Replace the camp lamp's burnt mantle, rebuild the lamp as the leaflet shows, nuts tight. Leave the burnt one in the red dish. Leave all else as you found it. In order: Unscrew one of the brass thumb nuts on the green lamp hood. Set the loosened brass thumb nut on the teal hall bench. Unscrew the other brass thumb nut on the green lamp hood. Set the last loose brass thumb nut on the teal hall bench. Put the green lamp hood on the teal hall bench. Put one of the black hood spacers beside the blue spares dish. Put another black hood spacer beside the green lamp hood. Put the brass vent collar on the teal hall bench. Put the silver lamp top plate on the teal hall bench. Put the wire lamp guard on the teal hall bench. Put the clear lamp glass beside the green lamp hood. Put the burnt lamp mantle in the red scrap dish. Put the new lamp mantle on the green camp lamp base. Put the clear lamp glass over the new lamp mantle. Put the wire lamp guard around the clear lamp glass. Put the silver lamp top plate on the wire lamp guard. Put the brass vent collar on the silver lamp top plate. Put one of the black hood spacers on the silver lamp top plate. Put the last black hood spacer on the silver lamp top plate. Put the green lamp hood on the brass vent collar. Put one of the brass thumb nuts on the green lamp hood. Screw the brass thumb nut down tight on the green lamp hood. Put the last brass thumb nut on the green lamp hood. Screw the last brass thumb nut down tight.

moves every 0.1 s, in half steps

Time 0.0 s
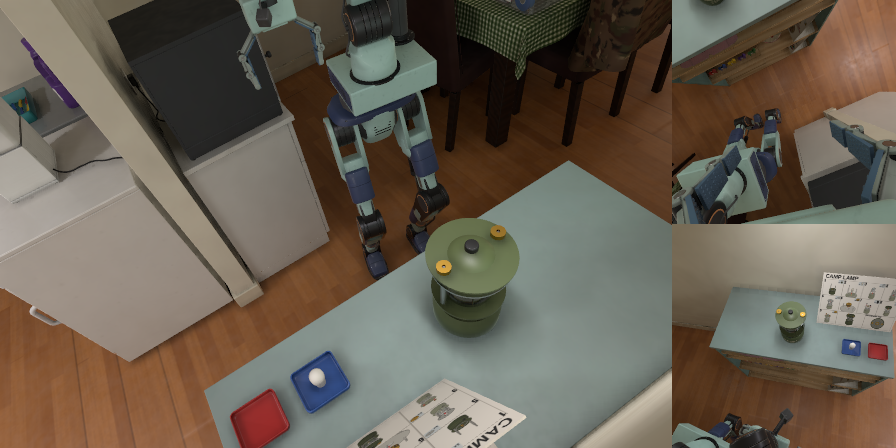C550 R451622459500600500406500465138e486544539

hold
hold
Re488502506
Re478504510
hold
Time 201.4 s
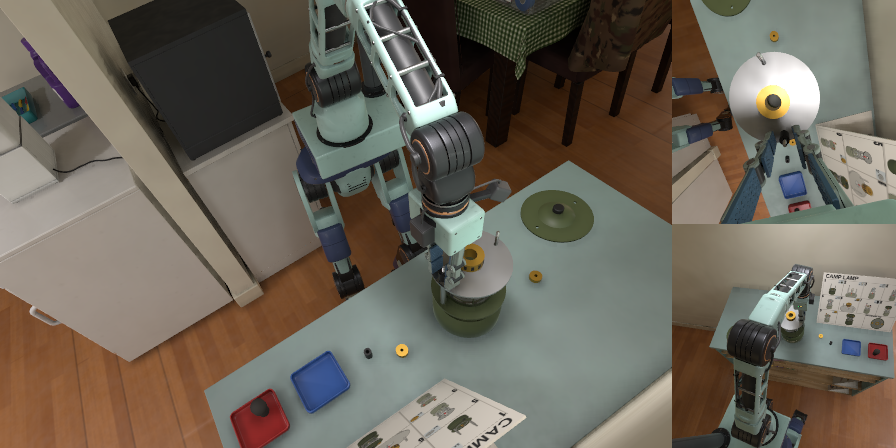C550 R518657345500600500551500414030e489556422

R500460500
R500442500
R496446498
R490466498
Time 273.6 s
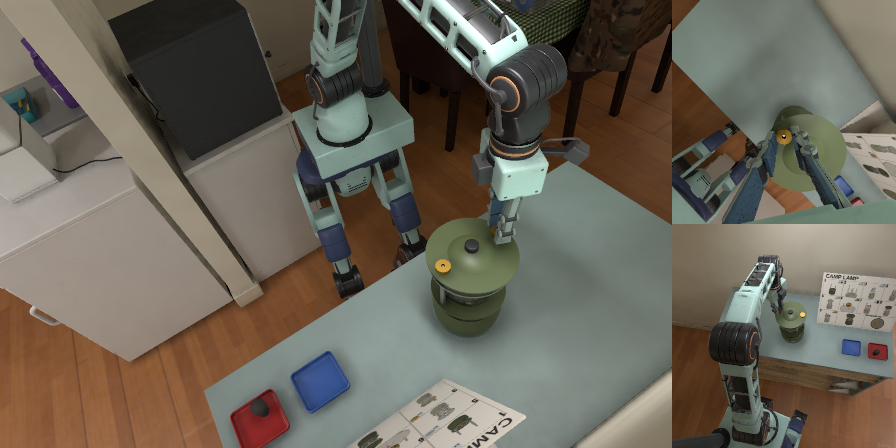C550 R543649359501600500498500400024e496554430

R500504500500614500500
R500504500500614500500
R500504500500616500500
R500504500500616500500
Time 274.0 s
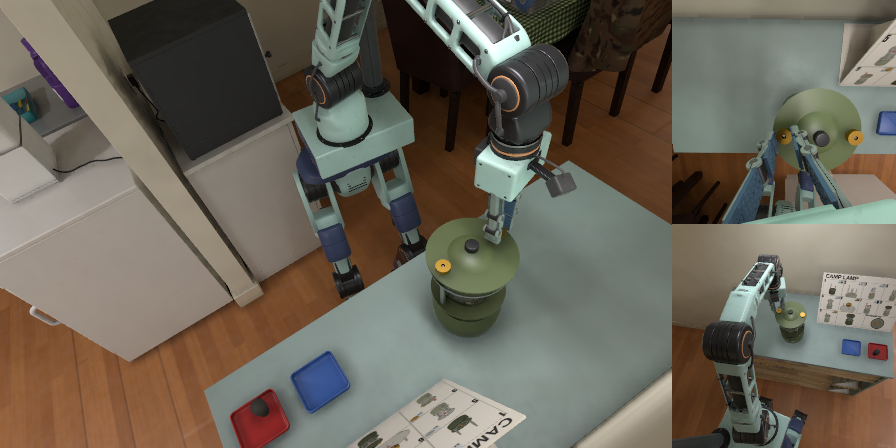C550 R543649359500600500424500435024e499555431

R500504500498614500500
R500504500498616498500
R500504500500616498500
R500504500500616498500
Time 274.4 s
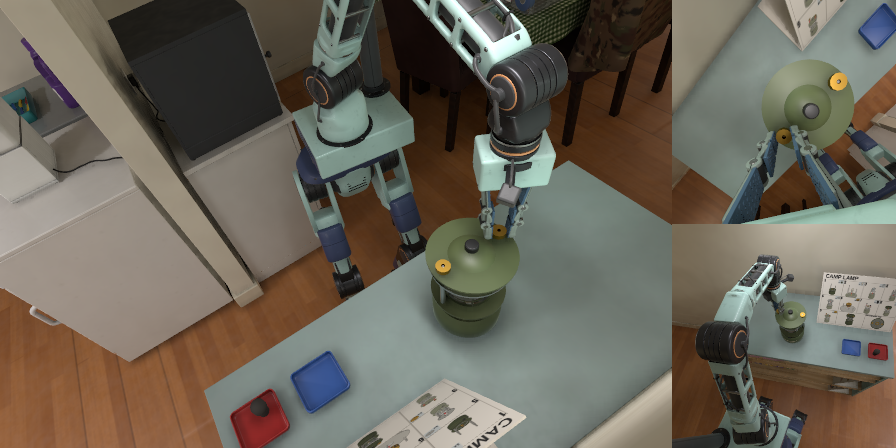C550 R543649359500600500401500514024e502555433

R500504500500616500500
R500504500500614500500
R500504500500616500500
R500504500500614498500
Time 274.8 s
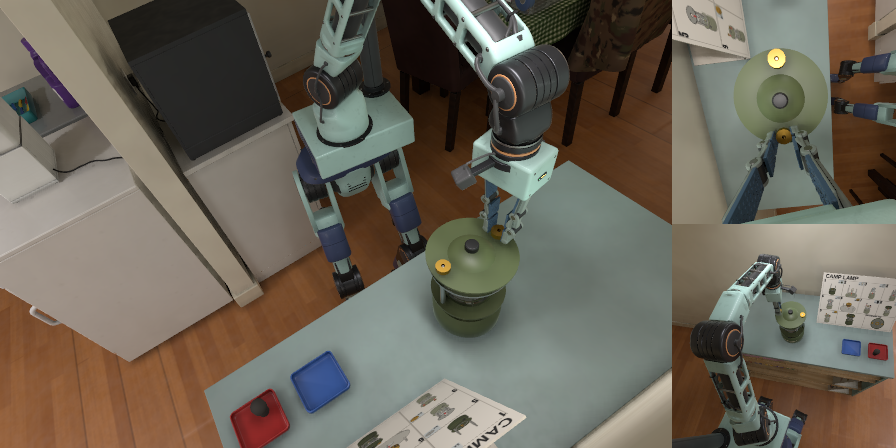C550 R543650359500600500446500584024e506555435

R500504500500616498500
R500504500498614500500e528506514
R500504500500616500500
R500504500500608500512
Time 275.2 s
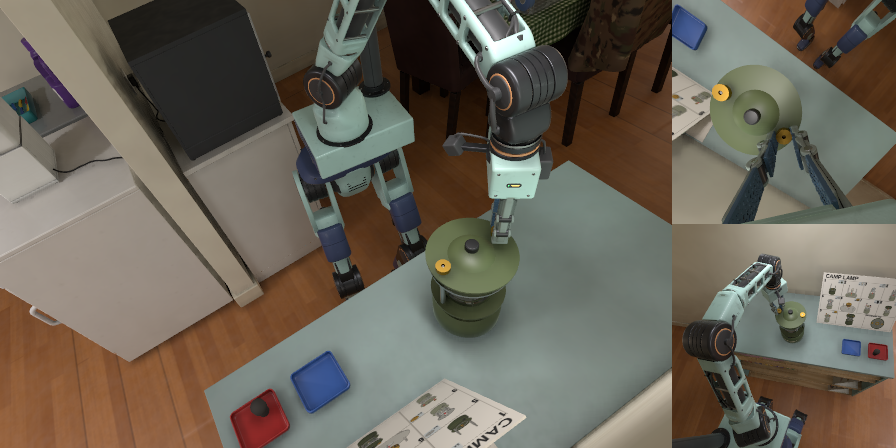C550 R543650359500600500527500596024e510557438

R500504500500568500500
R500502500500526502500
hold
R500500500500492500500
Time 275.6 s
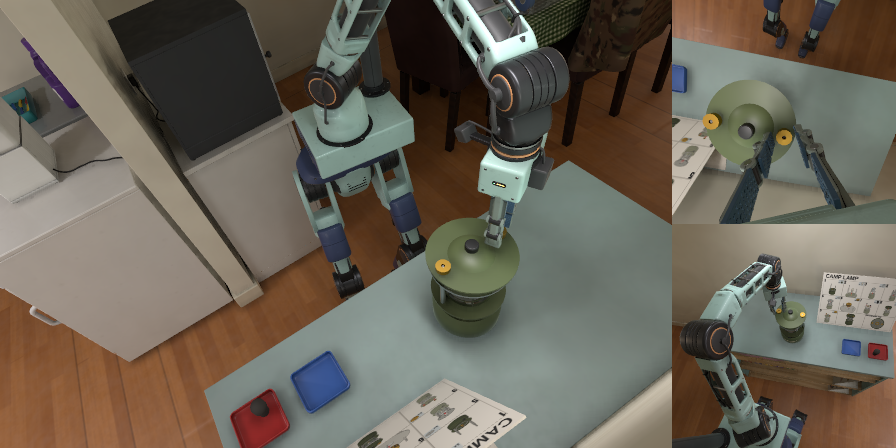C550 R543650359500600500555500583036e513557438

R500500500500450500500
R500498500500406500500
R500498500500384500500
R500500500500380500500
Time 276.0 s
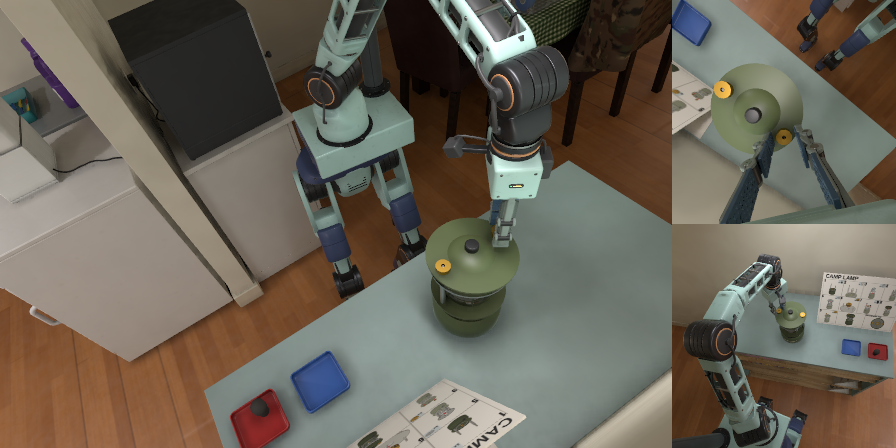C550 R543650359500600500501500600036e509556437

R500500500500378500500
R500500500500380502500
R500500500500380502500
R502500500502380500500
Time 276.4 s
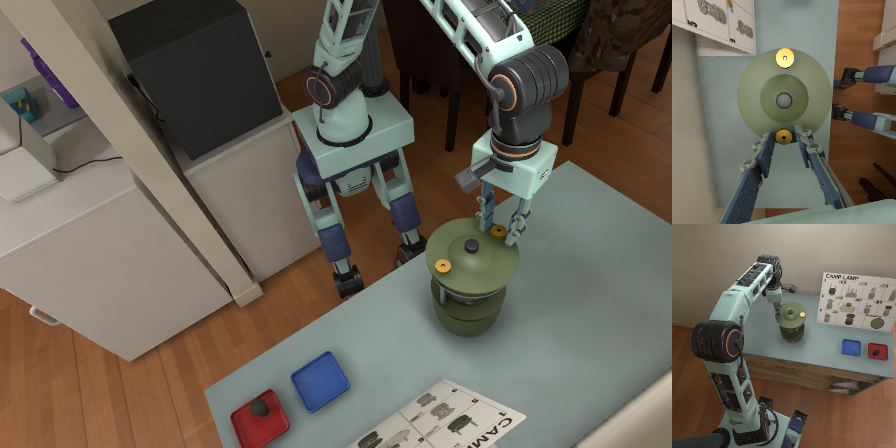C550 R543650359500600499422500562036e504555435

R500500500502382500500
R500500500500382502500
R500500500500380502500
R500500500502380502500
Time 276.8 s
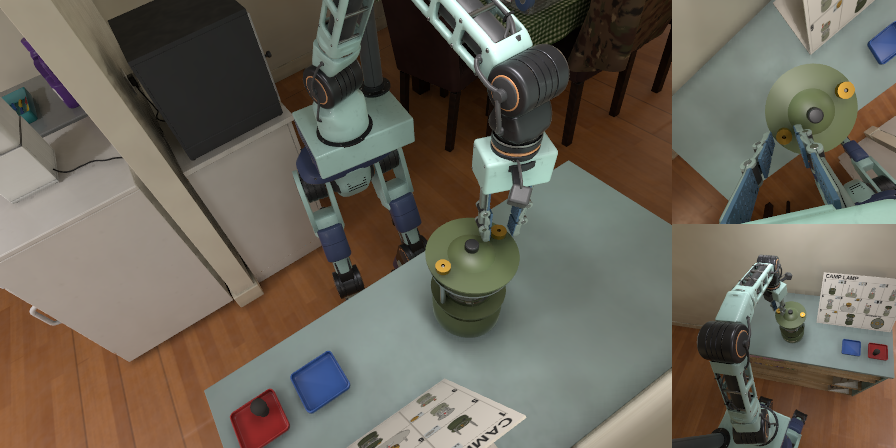C550 R543650359500600500402500478036e501554432

R500500500502380500500
R500502500500380500500
R498500500500382502500
R500500500500380502500
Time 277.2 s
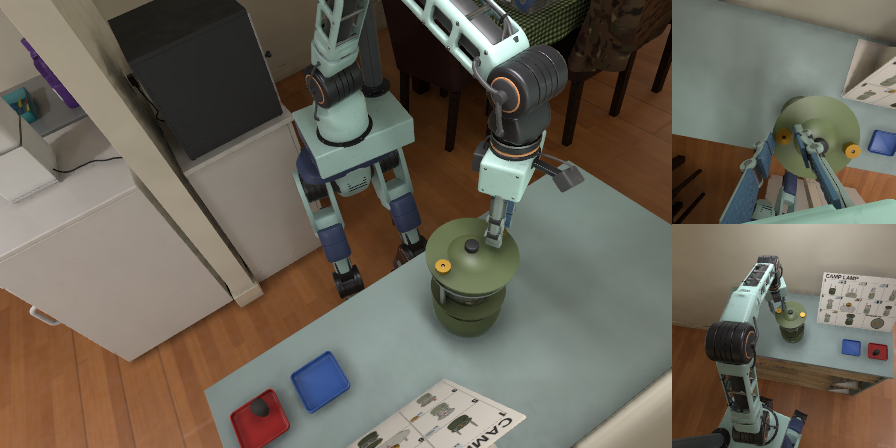C550 R543650359500600500456500410036e497554430

R500500500502380500500
R500500500502382502500
R500500500500382502500
R500500500500380500500e490500496
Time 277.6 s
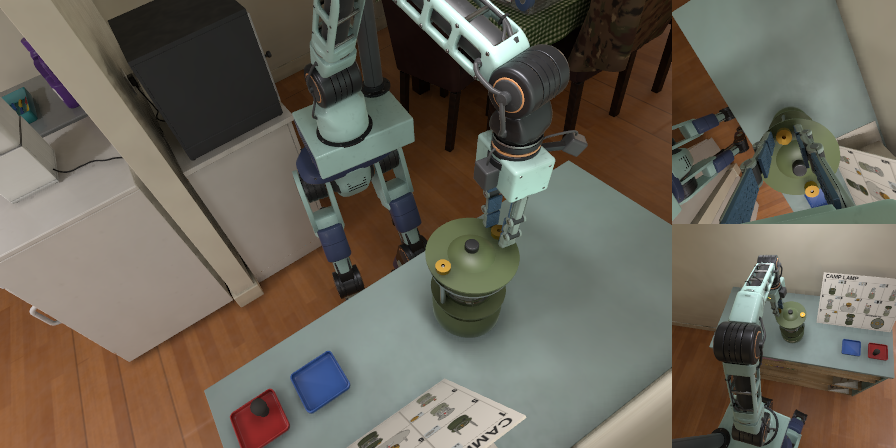C550 R543650359500600500542500409036e494554428

R500500500500378500500
R500500500500380502500
R500500500500382502500
R500500502502390502500
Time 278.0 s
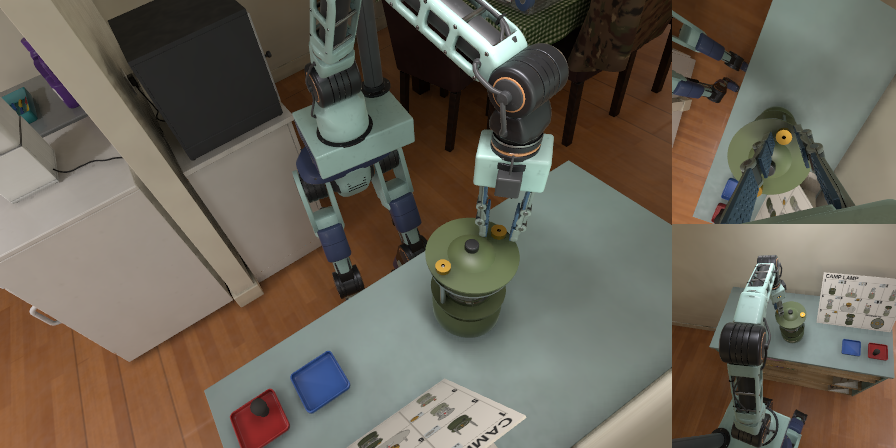C550 R543650359500600500597500477036e491555426

R500500502502430500500
R500500500500474500500
hold
R500500500500500500500
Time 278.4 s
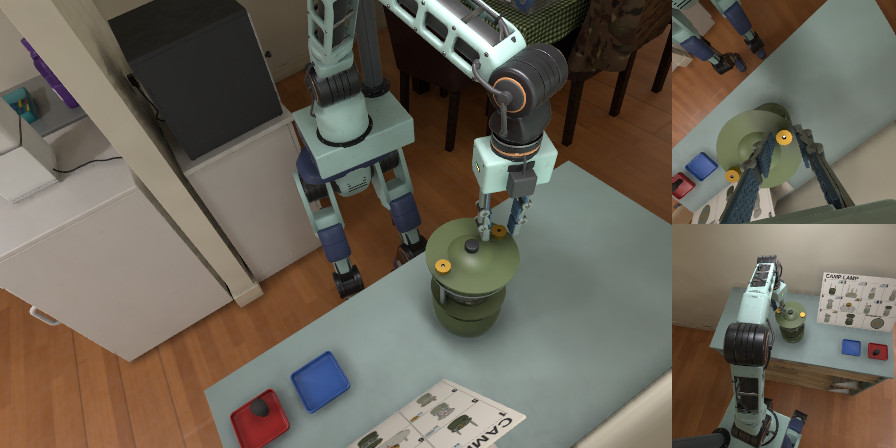C550 R543650359500600500600500509036e490555425

hold
hold
R500500500500500500484
hold
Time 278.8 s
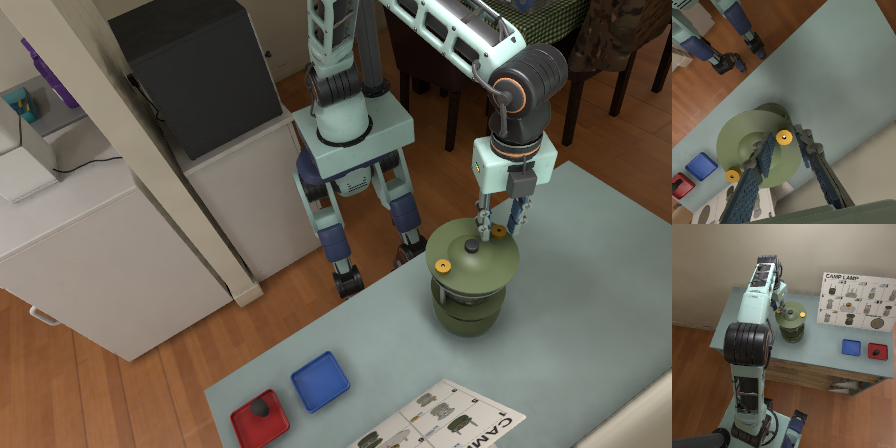C550 R543650359500600500600500509036e490555425

hold
hold
hold
hold
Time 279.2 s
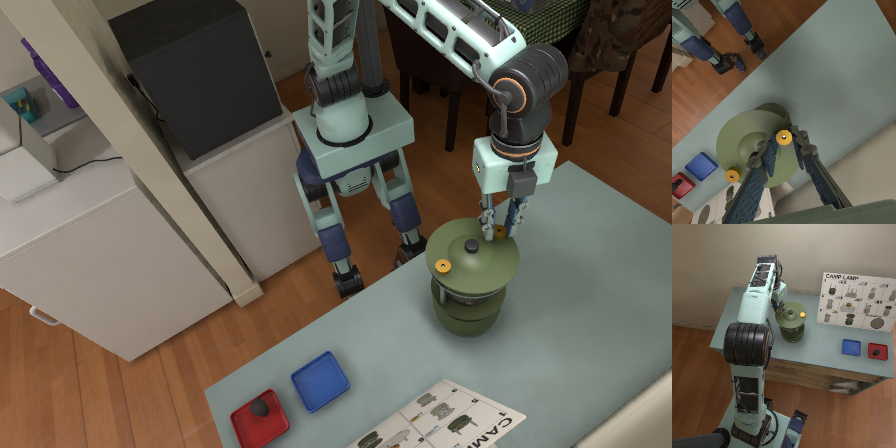C550 R543650359500600500600500509025e490555425

R500500500500508500494
R500500500500550500500
R500502500500596498500
R500502500498614498500
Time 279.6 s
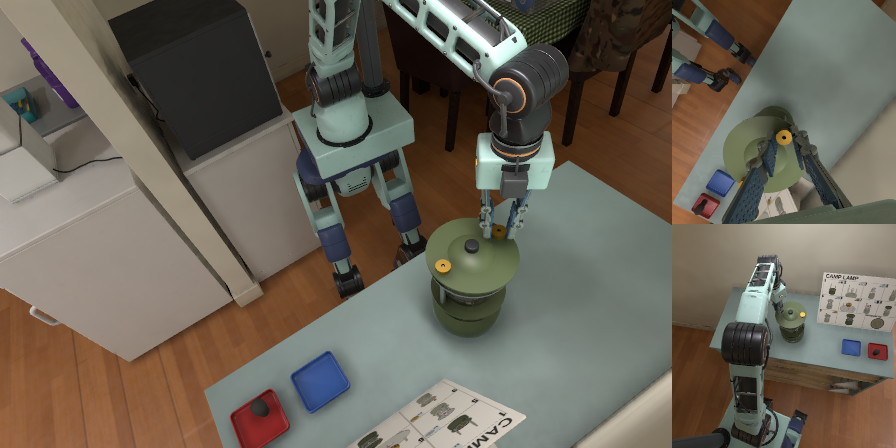C550 R543650359500600500596500472025e491555426

R500502500498618500500
R500502498500618500500
R500504498500620498500
R500504500500622498500
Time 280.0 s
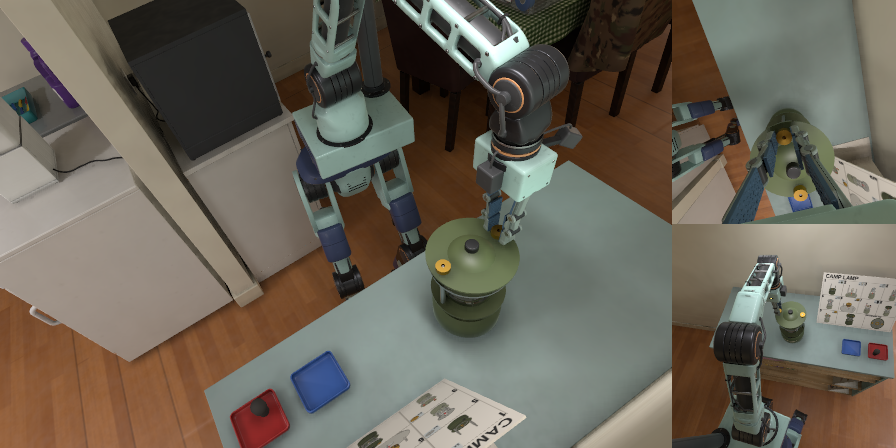C550 R543650359500600500539500408024e494554428

R500504500500620498500
R500504500500620500500
R500504500500620500500
R500504500500620500500
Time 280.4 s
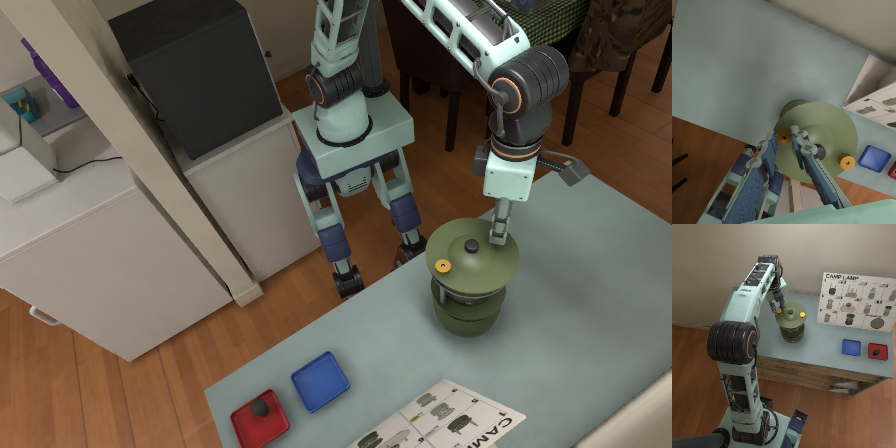C550 R543650359500600500453500412024e497555430

R500504500498620500500
R500504500498620500500
R500504500500620498500e522502514
R500504500500620498500
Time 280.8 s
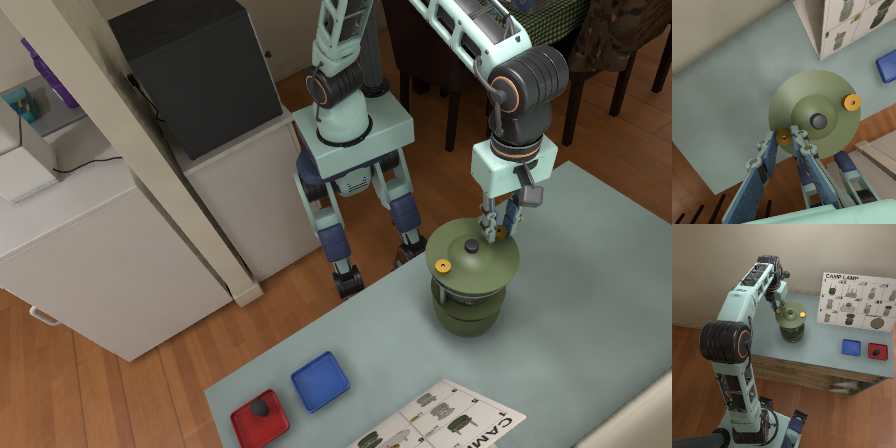C550 R543650359500600500404500472024e501555433

R500502500500620500500
R500502500500618500500
R500502500500620500500
R500502500500622500500
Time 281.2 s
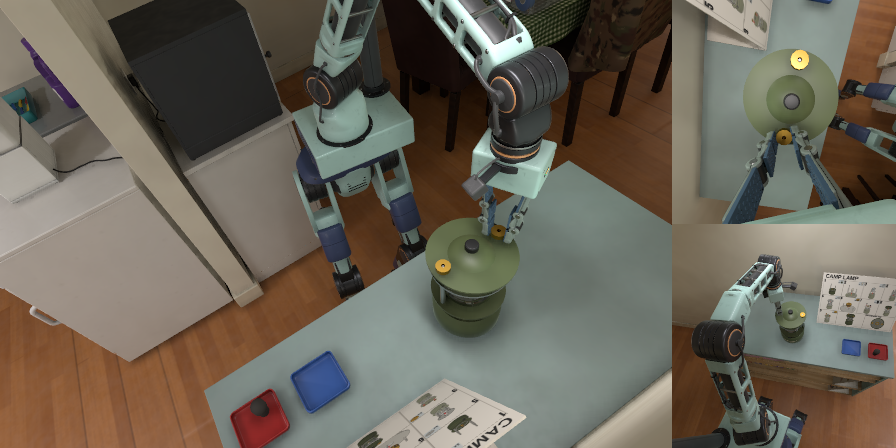C550 R543650359500600500425500566024e505555435

R500502500498620500500
R500502500498620500500
R500502500498620498500
R500502500500618498500
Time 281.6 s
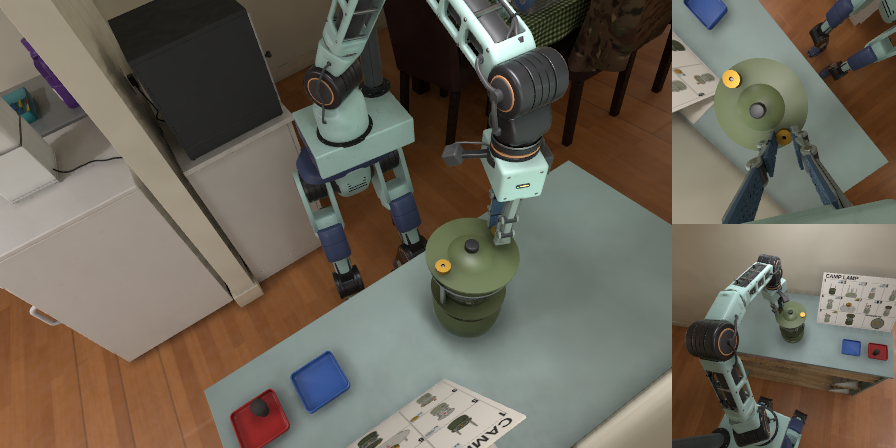C550 R543650359500600500505500600024e509556437

R500502500500612500512
R502500500500570500500
R502500500498524500500
hold
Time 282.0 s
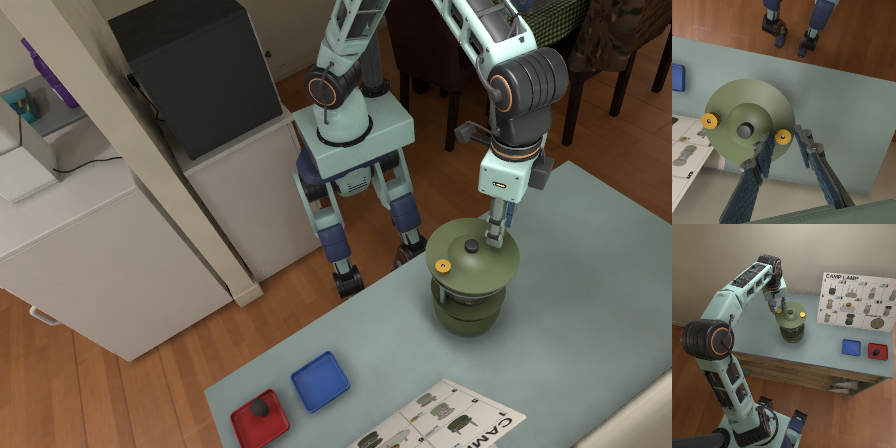C550 R543650359500600500555500583036e512557438

R498500500500492502500
R498500500502450502500
R500498500502404500500
R500498498500382500500
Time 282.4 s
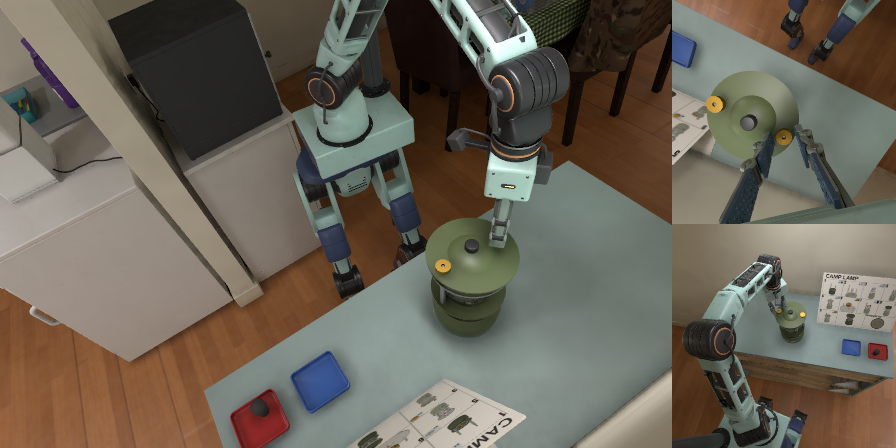C550 R543650359500600501523500597037e510557437

R500498498500380500500
R500500500500382500500
R500500500500380500500
R500500500500380502500
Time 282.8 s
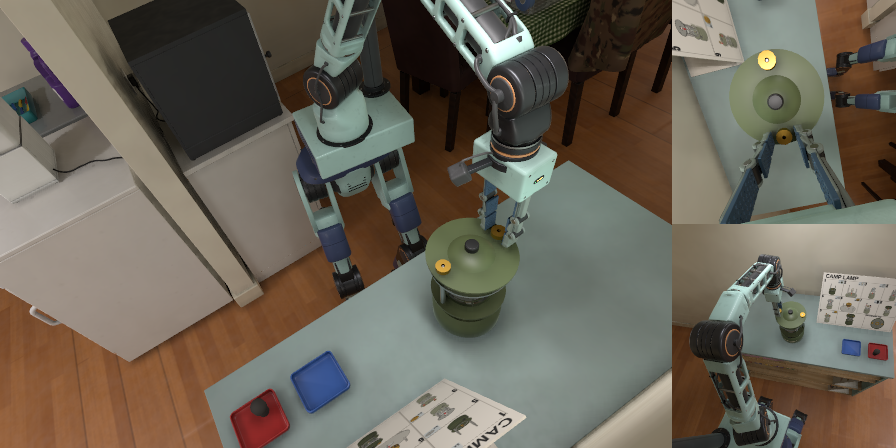C550 R543650359500600500437500578037e505555435

R502500500500382502500
R502500500502380500500
R498500500502380500500e488498492
R498500500500382500500
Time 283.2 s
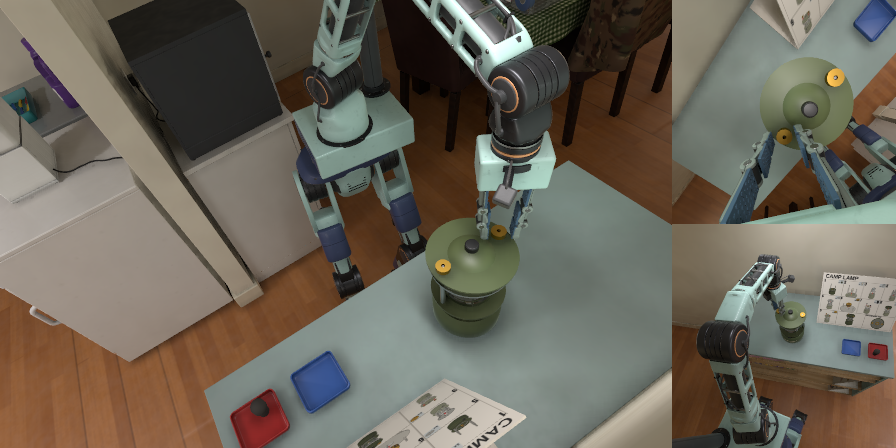C550 R543650359500600500400500500037e502555433

R500500500500382502500
R500500500500380502500
R500502500500380502500
R500500500502380502500
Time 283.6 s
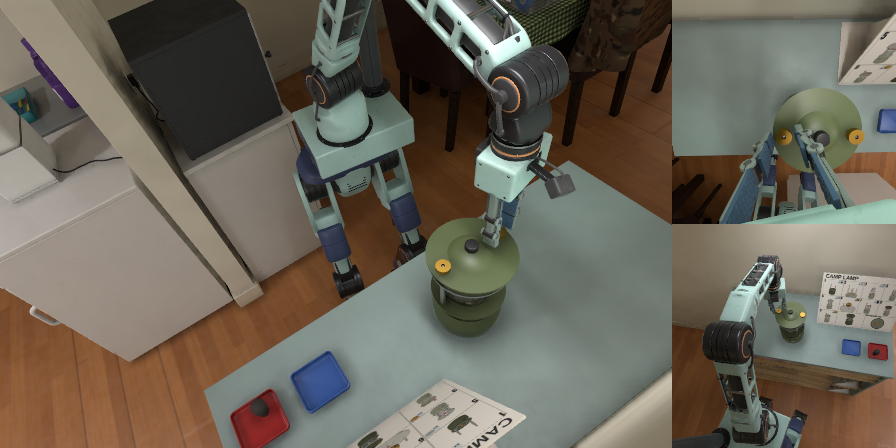C550 R543650359500600500437500422037e498554431

R500500500502380502500
R500500500500382500500
R500500502500382500500
R500498500500378502500
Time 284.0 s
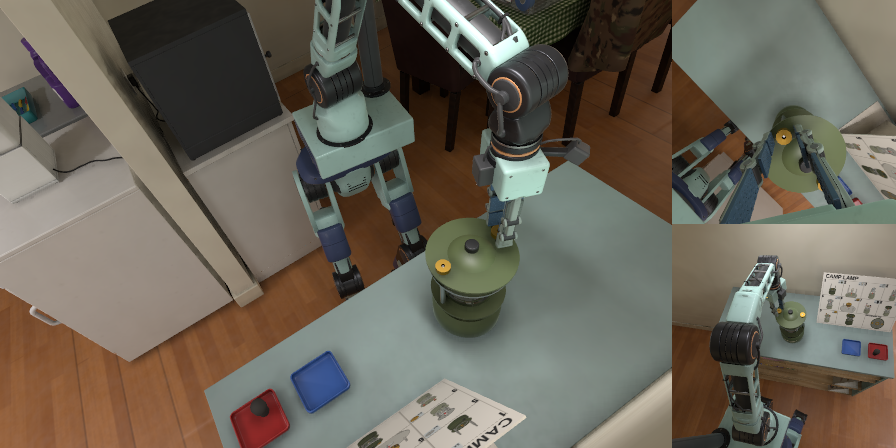C550 R543650359500600500522500402037e495554429

R500500500502380502500
R500500500502382502500
R500500500500382500500
R500500500500380500500
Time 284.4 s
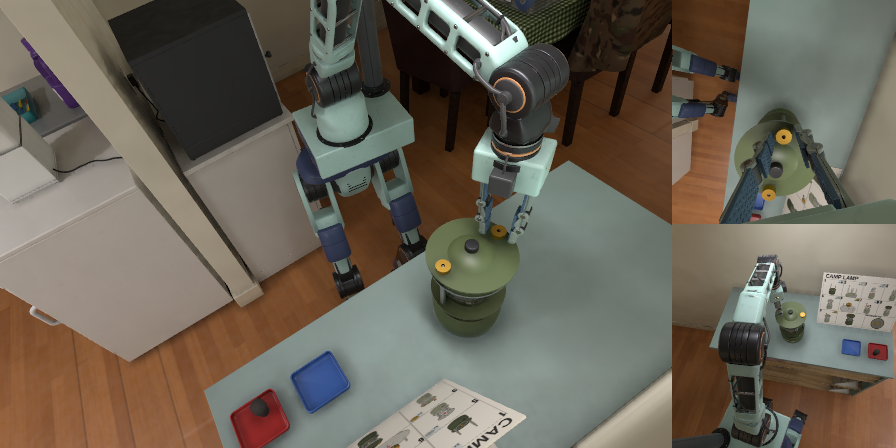C550 R543650359500600500590500457037e491555426

R500500500500390502500
R500500502502430502500
hold
R500500500500496500500
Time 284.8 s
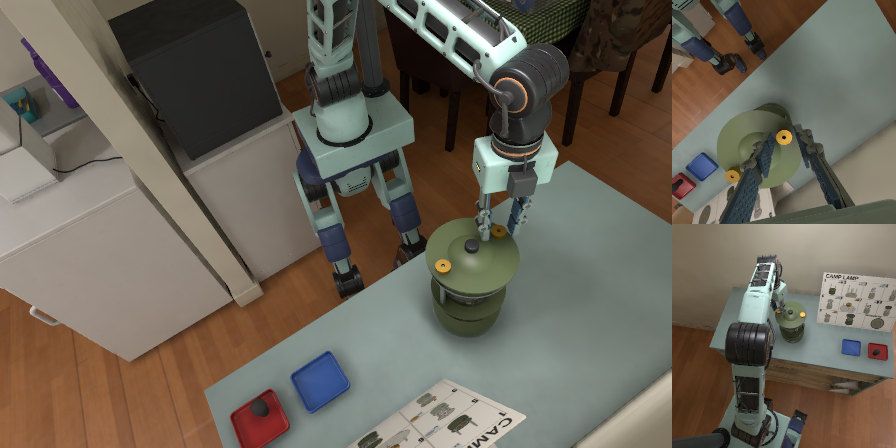C550 R543650359499600500600500508037e490555425

hold
hold
R500500500500502500484
hold
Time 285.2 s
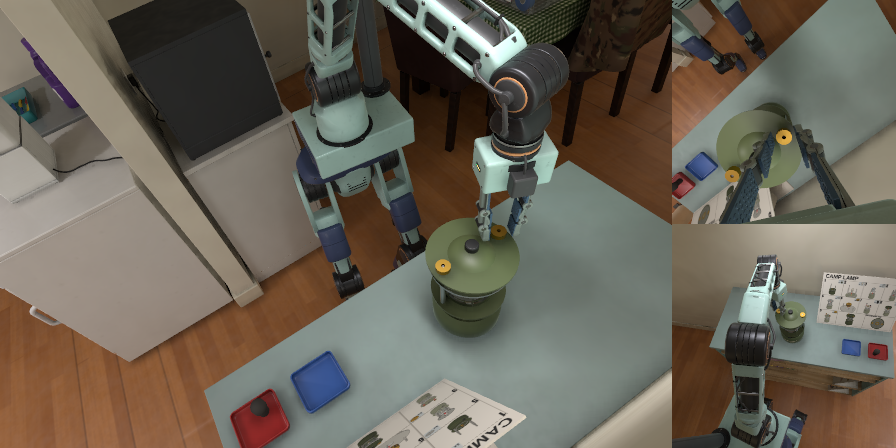C550 R543650359500600500600500508035e490555425

hold
hold
hold
hold
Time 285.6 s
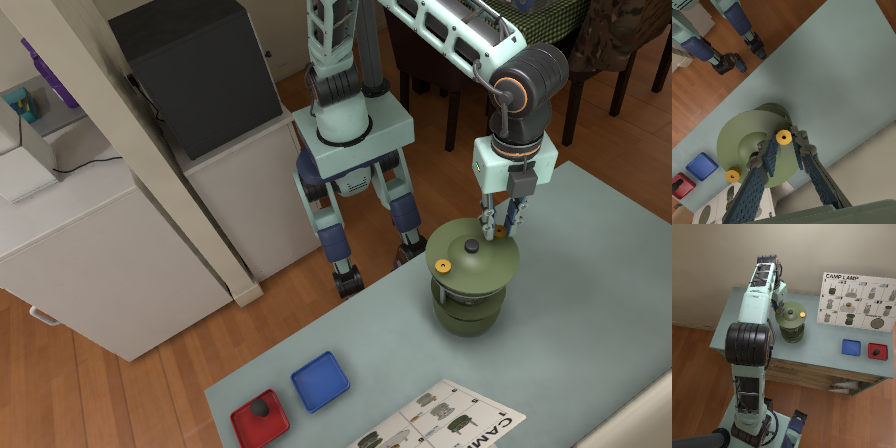C550 R543650359500600500600500508023e490555425

R500500500500508500496
R500502500500550498500
R500502498500594498500
R500504498498614498500
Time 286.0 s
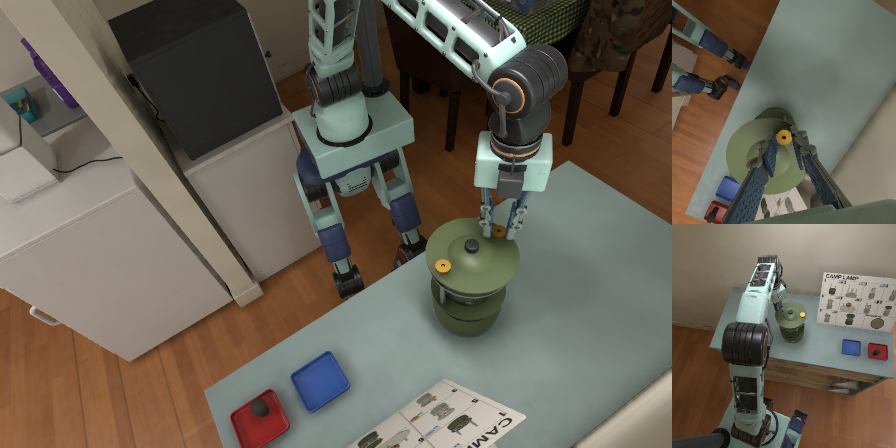C550 R543650359500600500592500462023e491555426

R500504498498618500500
R500504498500618500500
R500504498500622498500e522500512
R500504498500620498500
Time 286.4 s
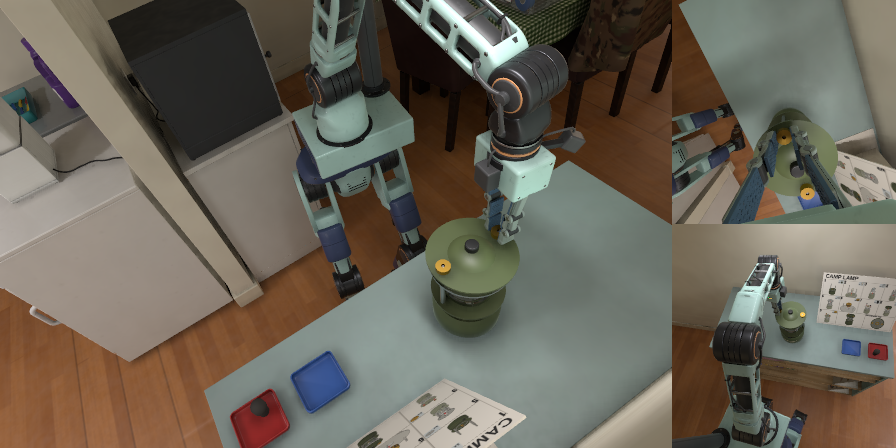C550 R543650359500600500528500404023e494554428

R500504500498620500500
R500504500498620500500
R500504500500622500500
R500504500500620498500
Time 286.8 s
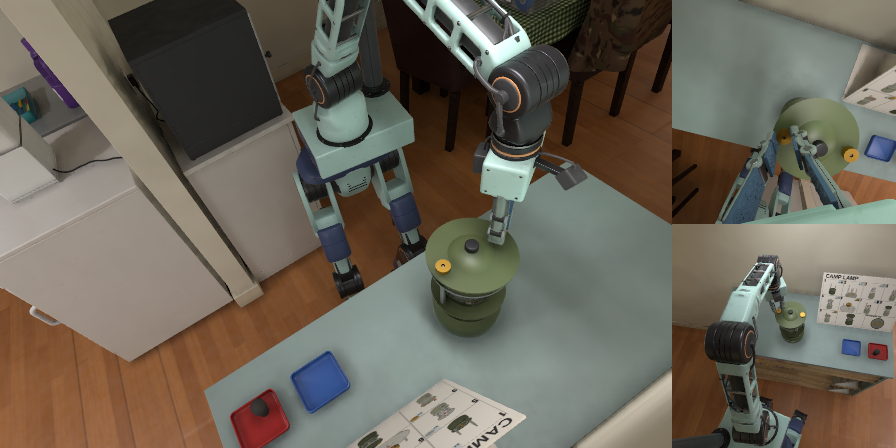C550 R543650359500600500452500413023e498554430

R500504500500618498500
R500504500500620500500
R500504500500618500500
R500504500500620498500
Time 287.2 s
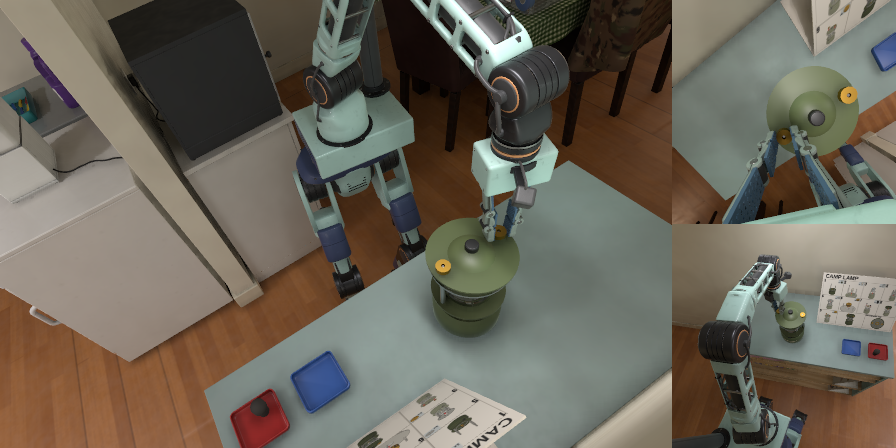C550 R543650359500600500400500494023e501555432

R500504500500620498500
R502504500500620500500
R502504500500620500500e526504514
R502504500500620500500
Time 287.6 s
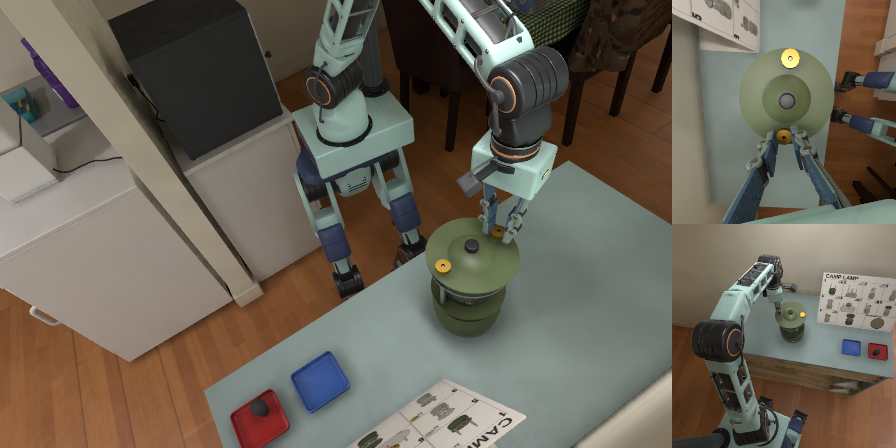C550 R543650359500600500433500574023e505555434

R502504500498620500500
R502502500498620500500
R502502500498620498500
R502502500498620498500
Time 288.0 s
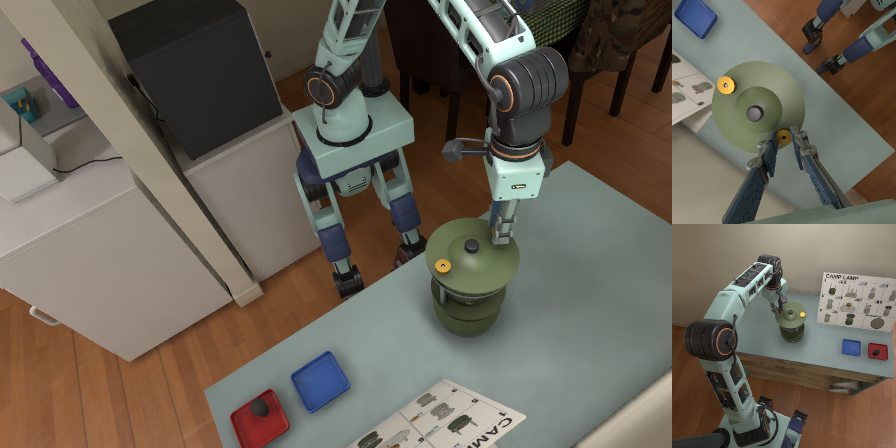C550 R543650359500600500516500599023e510556437

R502502500500612500513
R502502500500570500500
hold
hold
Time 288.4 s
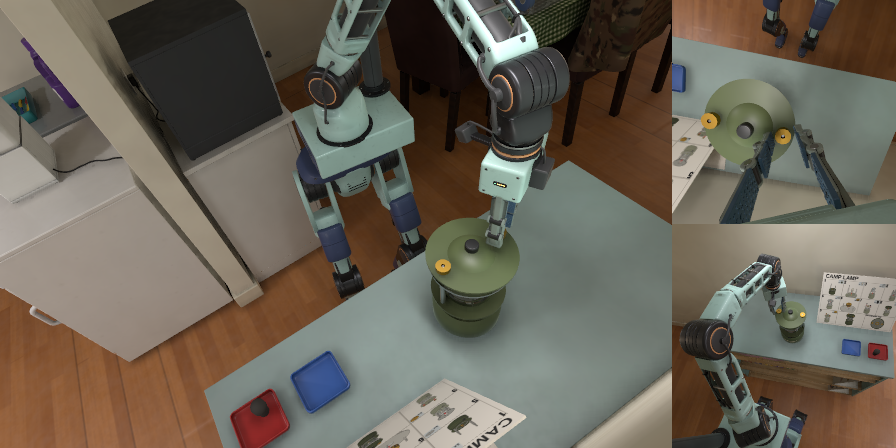C550 R543650359500600500555500583036e512557438

R498500498500492500500
R498500500500450500500
R500498500500406500500
R500498500500384502500
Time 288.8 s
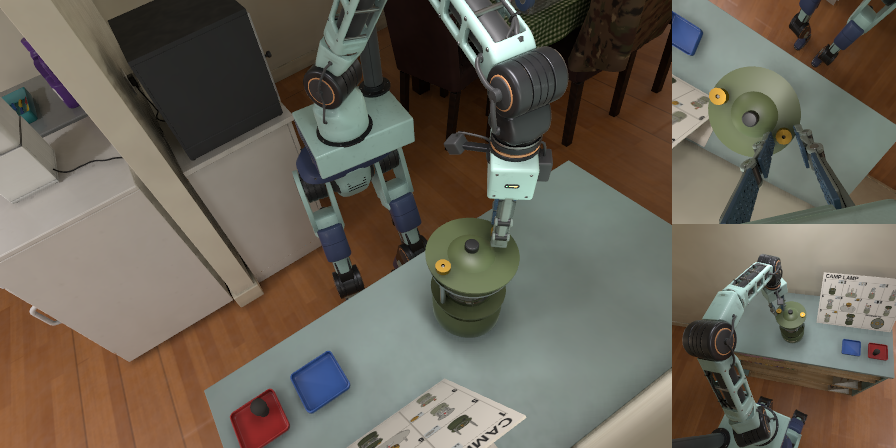C550 R543650359500600500511500599036e510556437

R500498498500380502500
R500500498500380500500
R500500500500380500500
R500500500502380502500
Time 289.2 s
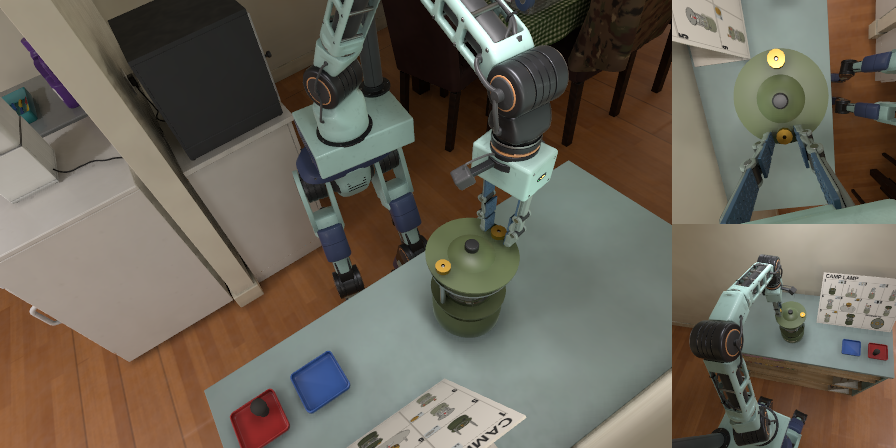C550 R543650359500600500430500571036e505555435

R500500500502380502500
R500502500500380500500
R500500500500380500500
R500500502502380502500
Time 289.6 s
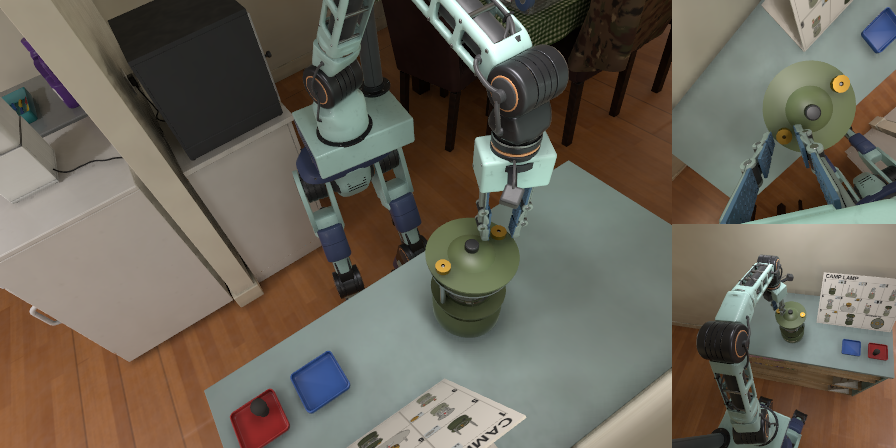C550 R543650359500600500401500489036e501554433

R500500500502380502500
R500500500500380500500
R500500500500380500500
R500500500500380502500
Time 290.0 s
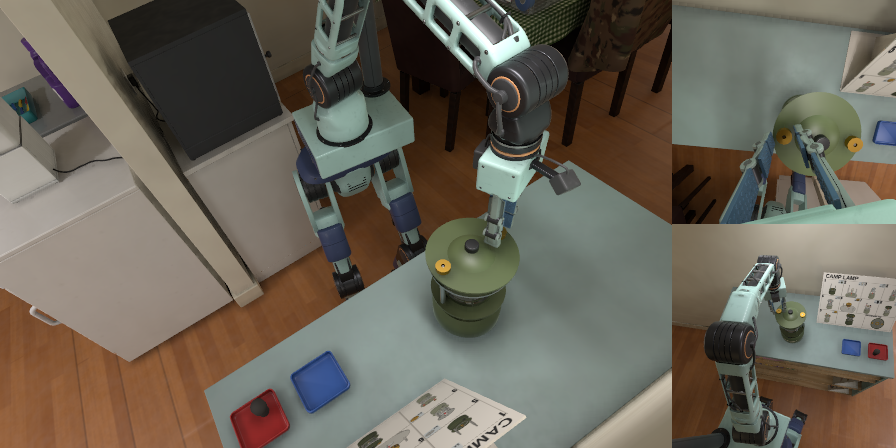C550 R543650359500600500447500415036e498554431

R500500500502382502500e492502494
R500500500502380502500
R500500500500380500500
R500500498500382500500
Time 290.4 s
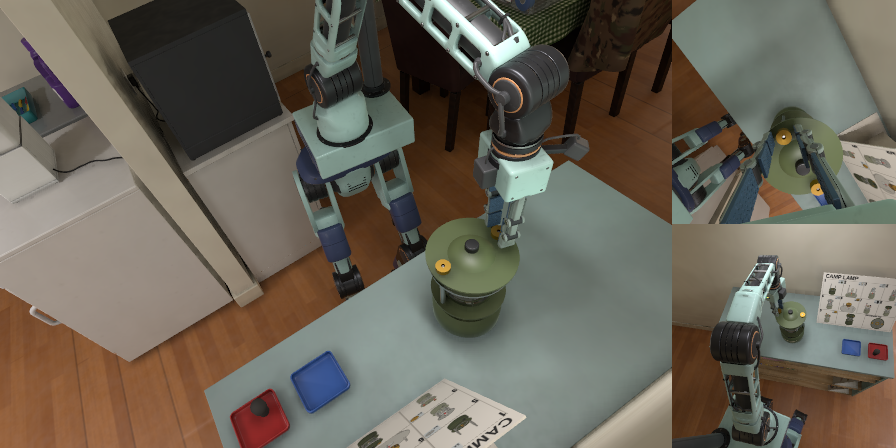C550 R543650359500600500533500406036e495554429

R500500500500382502500
R500500500500380502500
R500500502502380502500
R498500502502380502500
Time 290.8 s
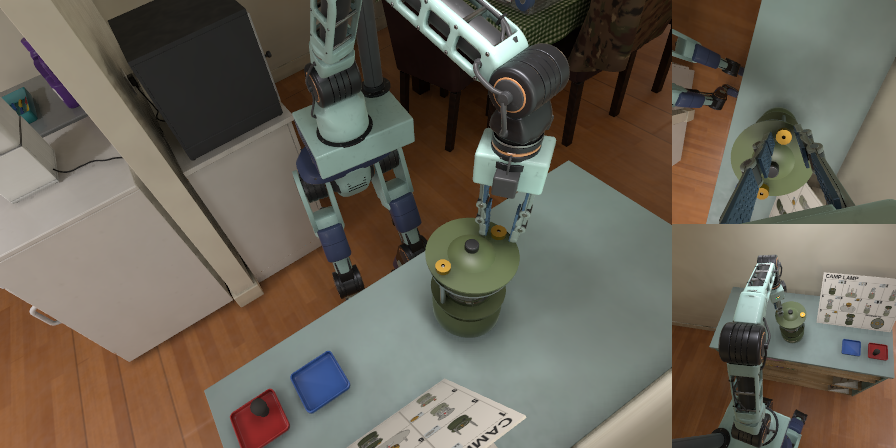C550 R543650359500600500594501467036e492555426

R500500500500390500500
R500500500500432500500
R500500500500474500500
hold
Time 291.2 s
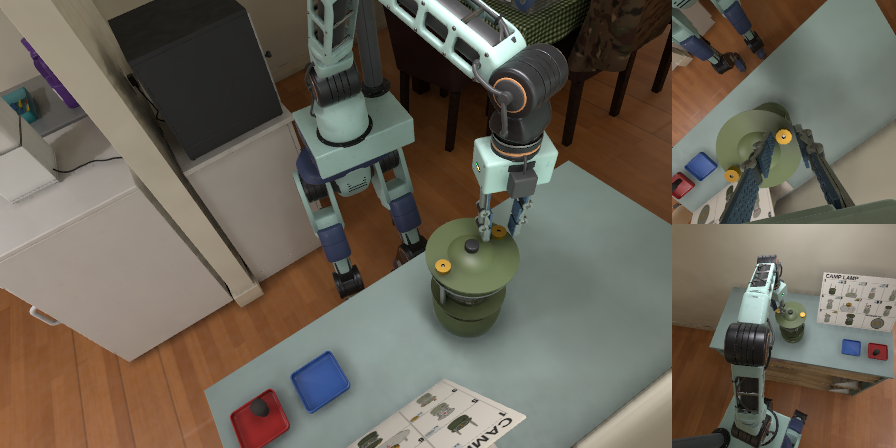C550 R543650359500600500600500509036e490555425

R500500500
R500500500500502500484
hold
R500500500
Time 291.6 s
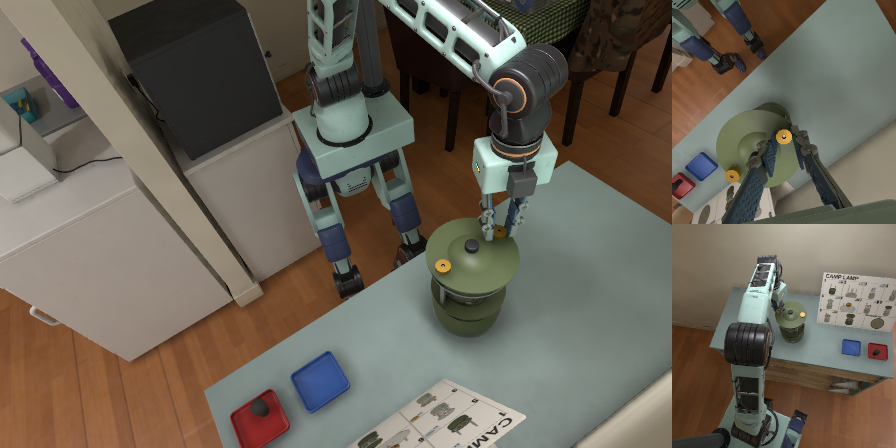C550 R543650359500600500600500508025e490555425

hold
hold
R500500500500500500493
R500500500500508500504
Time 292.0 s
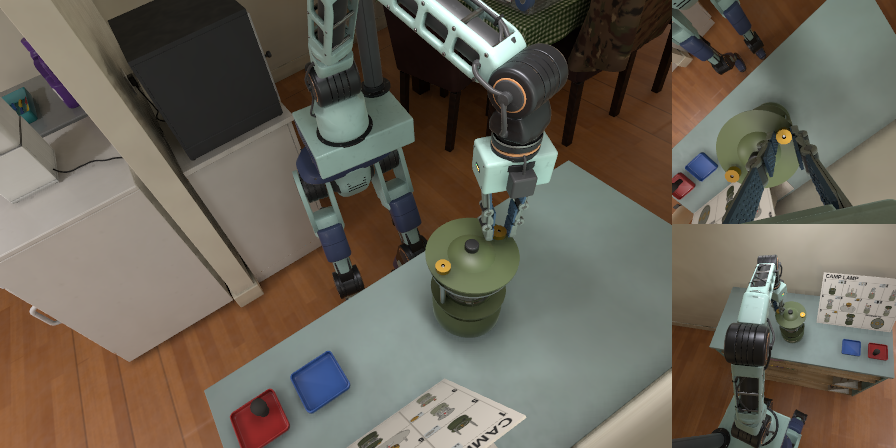C550 R543650359500600500600500508025e490555425

R500500500500550500500
R500502500500594498500
R500502500500614498500
R502502500500620498500
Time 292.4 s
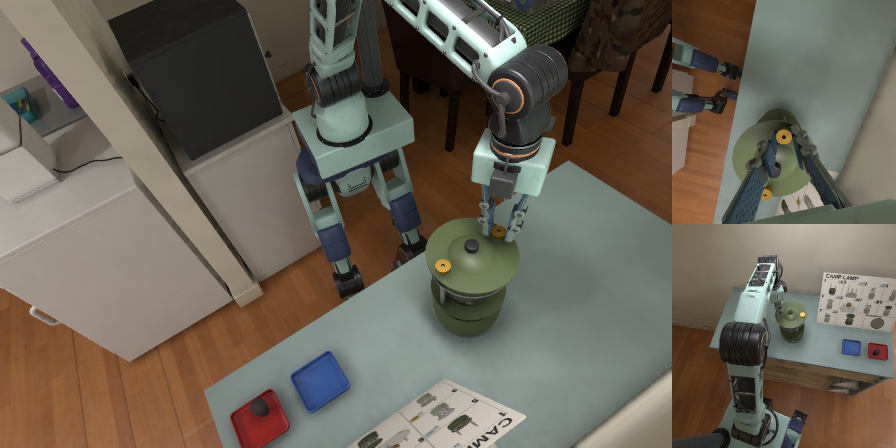C550 R543650359500600500582500443025e492555426

R502502500498620500500
R502502500498620500500
R500502500498620498500
R500502500500620498500
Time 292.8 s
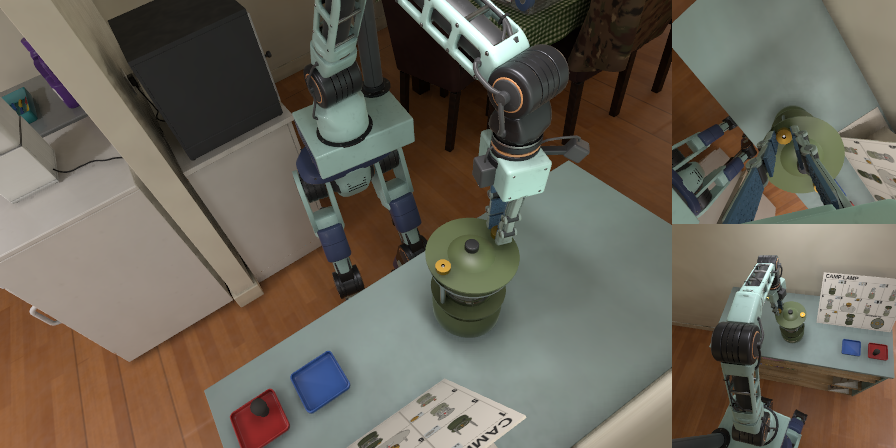C550 R543650359500600500506500400025e495554429

R502502500500620498500
R502502500500620500500e522500512
R502502500498618498500
R502502500498620498500
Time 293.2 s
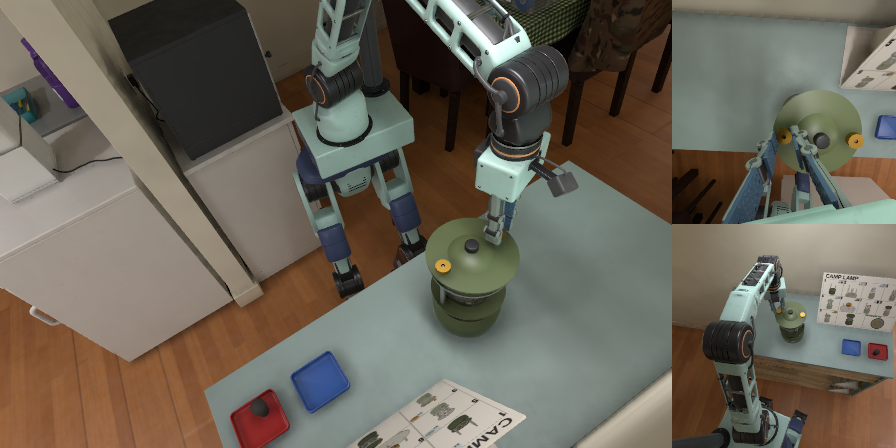C550 R543650359500600500426500433025e499554431

R502502500500620498500
R502502498500620500500
R502502500500618498500
R500502500500620498500
